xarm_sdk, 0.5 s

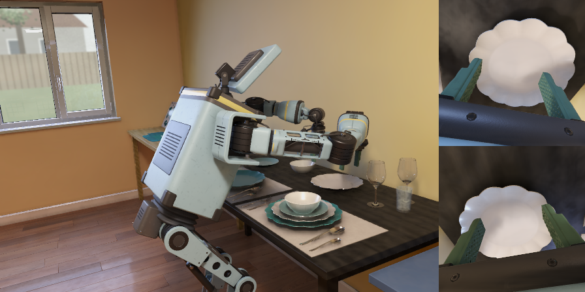R 614 -205 131, 1 13 -99, -100 -1 -2, 76. L 609 -29 131, 0 -12 -99, 100 2 0, 76. Base. Camera -516 -1312 566, 41 89 -21, 90 -43 -7
right.set_servo_cartesian([613.6, -205.5, 130.9, -179.1, 7.5, -89.5])
right.set_gripper_position(590)
left.set_servo_cartesian([608.6, -28.7, 131.2, -180.0, 6.9, 91.4])
left.set_gripper_position(588)
base.move(0.0, 0.0, 0.0)

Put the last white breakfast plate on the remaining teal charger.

right.set_servo_cartesian([658.1, -222.2, 130.8, -178.9, 11.1, -85.8])
left.set_servo_cartesian([635.9, 31.0, 130.3, -180.3, 11.0, 95.1])
